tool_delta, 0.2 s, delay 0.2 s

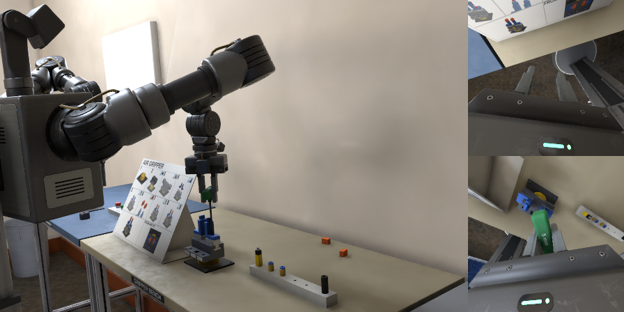R -90 298 1331, 0 100 0, 98 0 -22, 21. L -446 273 1532, 0 100 0, 9 0 -100, 44. Base. Camera 500, -1 14 99, 100 7 0

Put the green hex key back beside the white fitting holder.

R500501485500500499479 L500500500 B500500500
